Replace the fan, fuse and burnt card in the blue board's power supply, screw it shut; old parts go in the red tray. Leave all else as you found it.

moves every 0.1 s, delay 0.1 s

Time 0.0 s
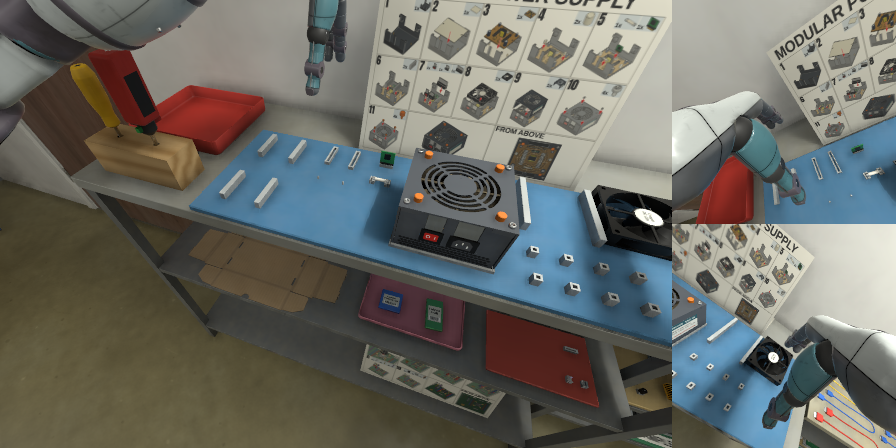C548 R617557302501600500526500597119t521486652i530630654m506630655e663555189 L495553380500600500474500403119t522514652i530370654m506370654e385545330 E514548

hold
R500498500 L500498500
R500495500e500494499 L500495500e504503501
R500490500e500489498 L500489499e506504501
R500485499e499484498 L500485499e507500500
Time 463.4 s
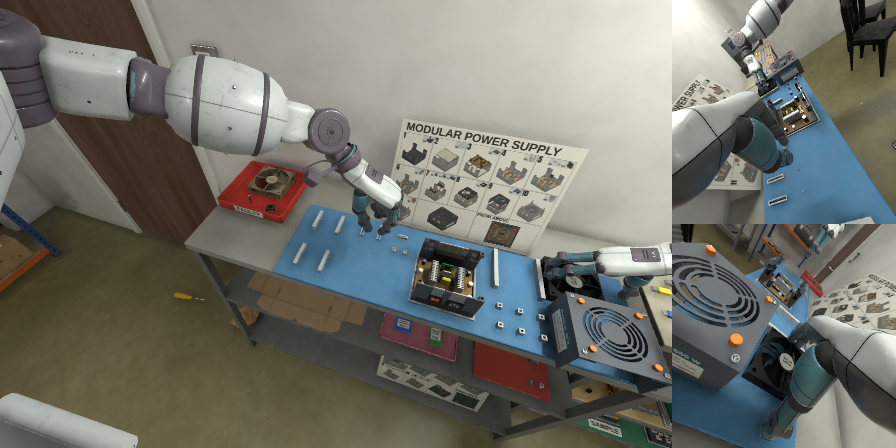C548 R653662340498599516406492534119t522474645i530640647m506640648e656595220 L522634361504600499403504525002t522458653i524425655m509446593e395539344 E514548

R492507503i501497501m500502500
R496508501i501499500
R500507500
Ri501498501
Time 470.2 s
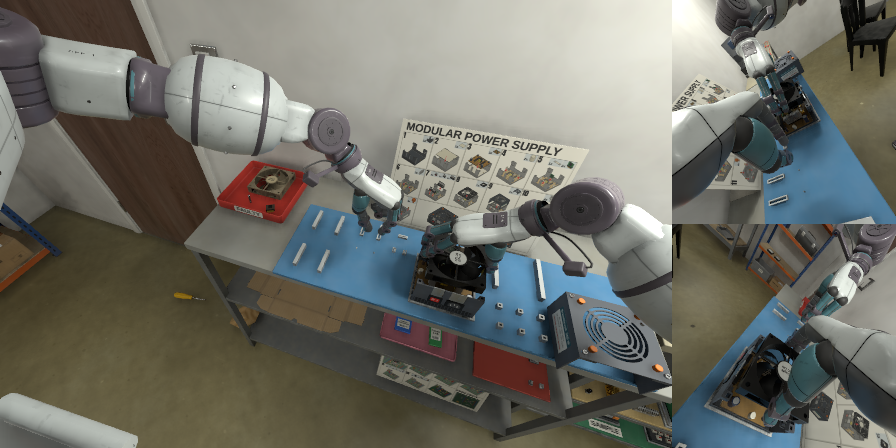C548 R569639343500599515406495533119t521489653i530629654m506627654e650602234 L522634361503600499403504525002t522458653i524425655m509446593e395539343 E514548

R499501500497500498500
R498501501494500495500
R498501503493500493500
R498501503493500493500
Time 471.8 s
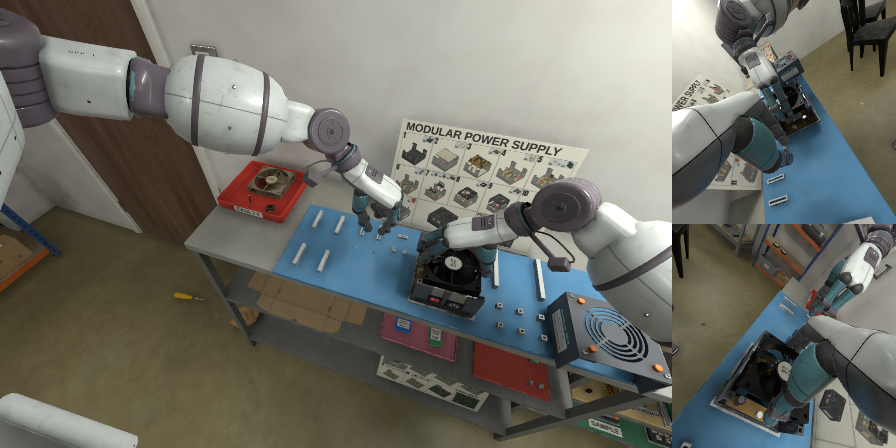C548 R568645343503600509406500533119t521488652i530629654m506626654e648604238 L522634361504600499403504525002t522458653i524425655m509446593e395539343 E514548

R501503498
R501502497502500501500
hold
R500501498500500501500
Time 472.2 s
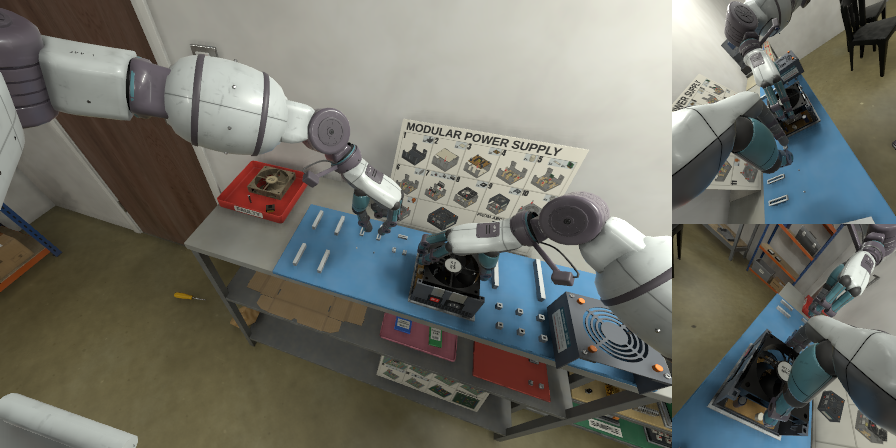C548 R569647343499599515406494533119t521489652i530629654m506626654e649604232 L522634361504600499403504525002t522458653i524425655m509446593e395539343 E514548

R500502499498500501500
R500504500497500501500t502519504i498491503m501492501
R500505501496500501500
R501505501496500501500
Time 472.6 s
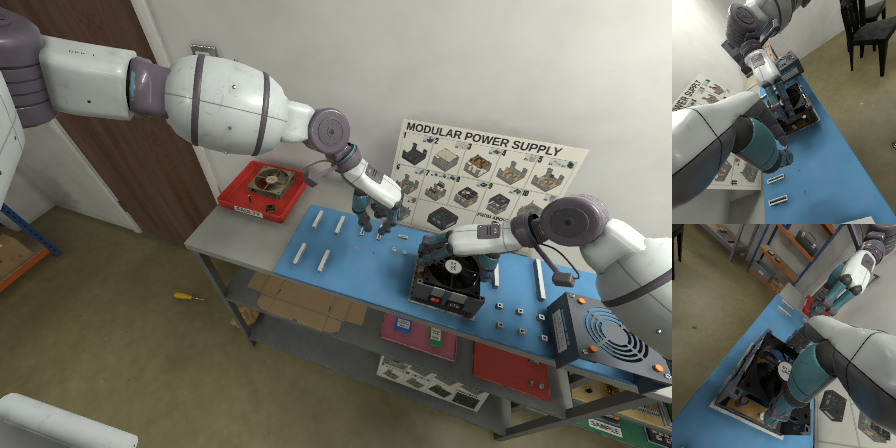C548 R569648343497599512406493533119t520489652i529629654m506626654e648605233 L522634361504600499403504525002t522458653i524425655m509446593e395539343 E514548

hold
R500501500
hold
hold
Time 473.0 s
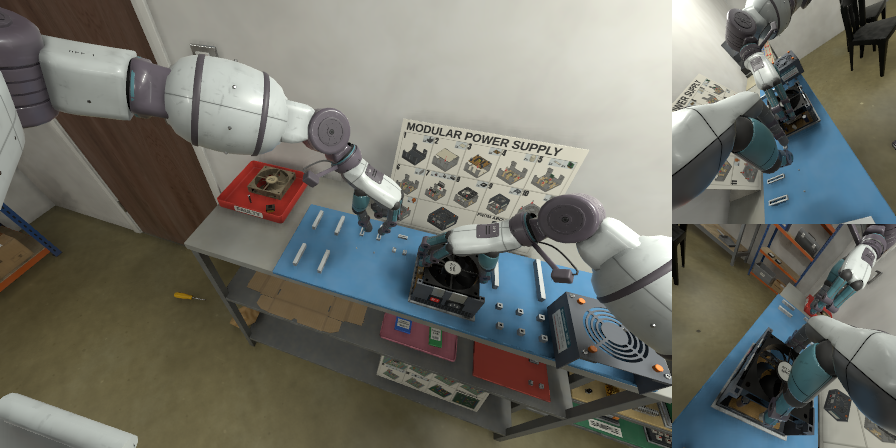C548 R569649343496599509406493533119t521489652i529629654m506626655e648606234 L522634361504600499403504525002t522458653i524425655m509446593e395539343 E514548

Rt501514503i499493502m501494500
Rt500505501i500498501m500498500
Rt500499500i500501500m500501500
hold
R500500500500500500500m500501500
R500500500t501500500i500501500m500501500
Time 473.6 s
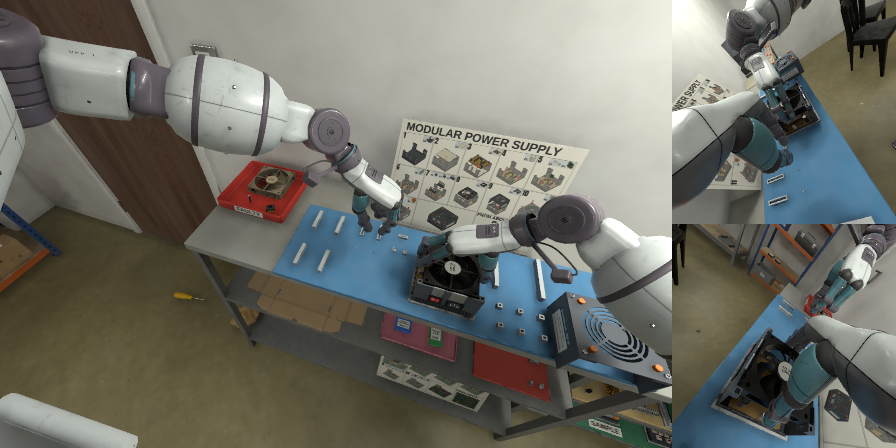C548 R569649343496599509406493533119t520486652i529631653m506628654e648606234 L522634361504600499403504525002t522458653i524425655m509446593e395539343 E514548

Rt501498500i500503499m500503500
Rt501493497i500507496m500507498
Rt501489494i500510494m500509495
Rt500492495i500507495m500508495
Ri501506496
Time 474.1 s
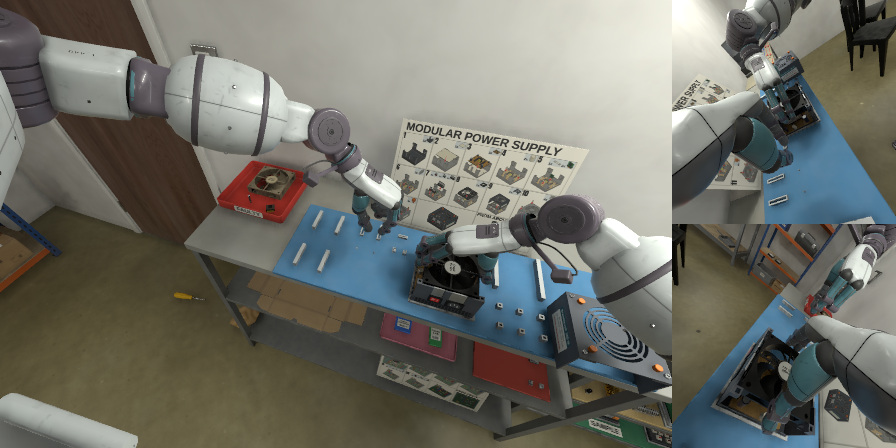C548 R569649343496599509406493533119t521479649i529634652m506635652e648606234 L522634361504600499403504525002t522458653i524425655m509446593e395539343 E514548

Rt500501500i501502498
Rt500500499
Rt500500499
R500498500t500499499i500500499m500501499
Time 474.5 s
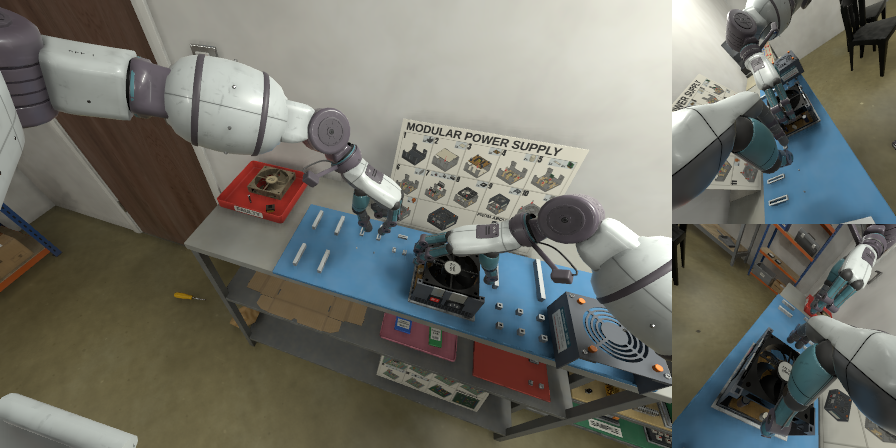C548 R569649343496599509406493533119t522476647i530640648m505639649e648606234 L522634361504600499403504525002t522458653i524425655m509446593e395539343 E514548

R501488500t500496498i500504497m500505497
R504477500t501497498i500501499m500502499
R516473498t500497498i500504498m500504498
R530478496t499495497i500506496m500506496
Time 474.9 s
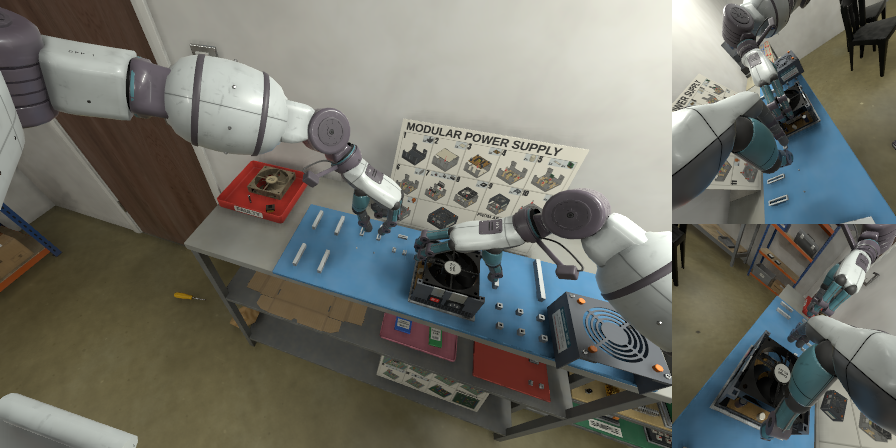C548 R570643343496599509406493533119t522473645i530642646m505642647e650602234 L522634361504600499403504525002t522458653i524425655m509446593e395539343 E514548

R544485495t497493496i500509493m500508493
R552492494t499494496e515479479
R555495494t501495497e514479478
R555496494t501497498i500501499e512481479
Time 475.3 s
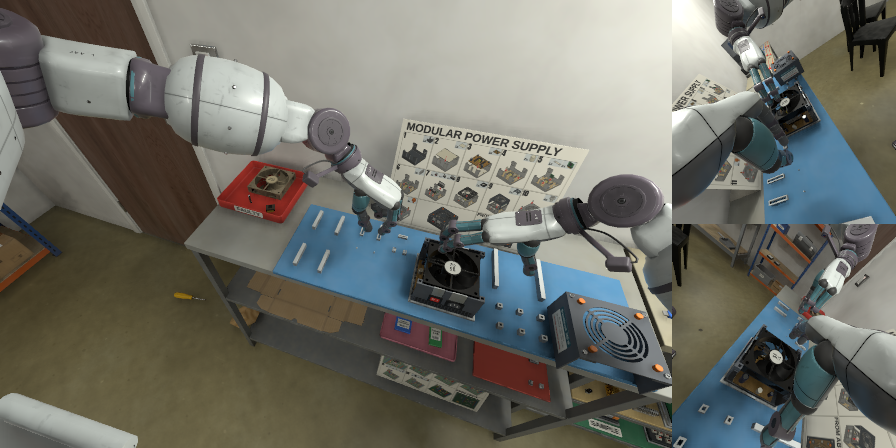C548 R588637340496599510406493533119t520467641i530650640m505650641e656594225 L522634360504600499403504525002t522458653i524425655m509446593e395539343 E514548

R553496492e510482480
R551498488498500499500
R549497484
R546499479498500499500
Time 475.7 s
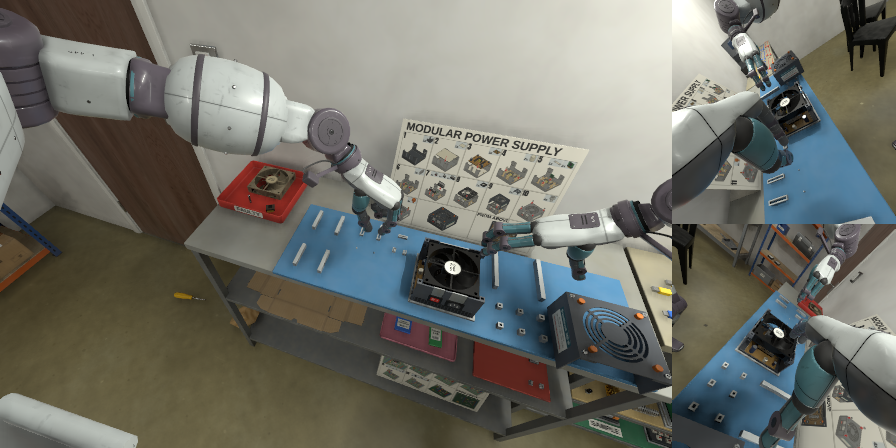C548 R610636336496600509406493533119t521464639i530651639m505651640e660587216 L522634361504600499403504525002t522458653i524425655m509446593e395539343 E514548

R541501473498500499500
R538502468497500498500
R534504462496500498500
R531505459496500498500
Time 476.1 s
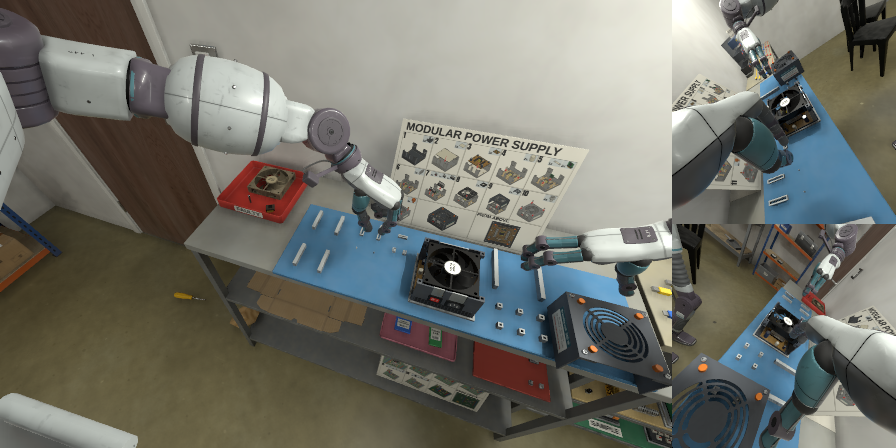C548 R624636326497600507406495533119t521464639i530651639m505651640e662580207 L522634361504600499403504525002t522458653i524425655m509446593e395539343 E514548

R527505460496500499500
R524504464497500499500
R518504472497500499500
R512503480
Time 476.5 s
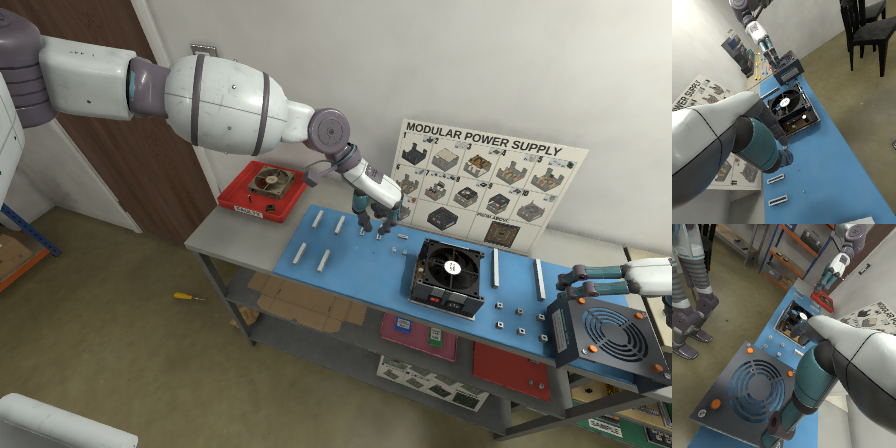C548 R637638308499600502406499533119t521464639i530651639m505651640e665564192 L522634361504600499403504525002t522458653i524425655m509446593e395539344 E514548

R506502490
R503500496
hold
hold
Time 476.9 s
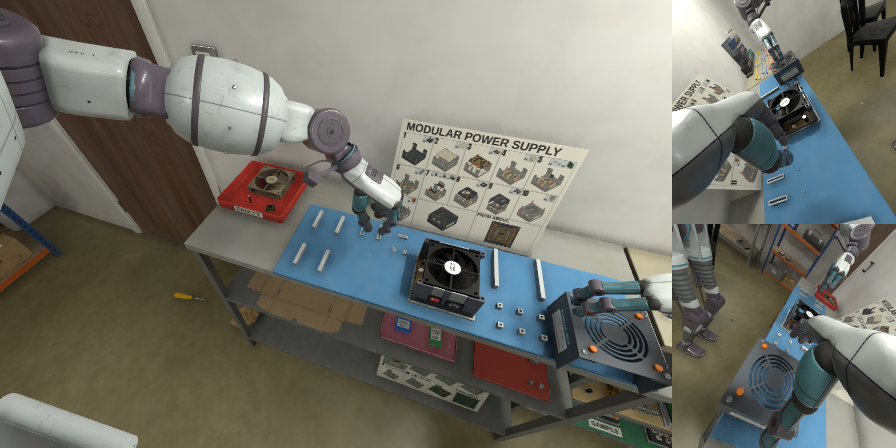C548 R639638304500600501406499534119t521464639i530651639m505651640e665562191 L522634361504600499403504525002t522458653i524425655m509446593e395539343 E514548

hold
Lt499506501i499492502m499500505
Lt499523503i500474503m499496524
Lt500536502i502460501m497471550
Lt501546497i504458497m497434553
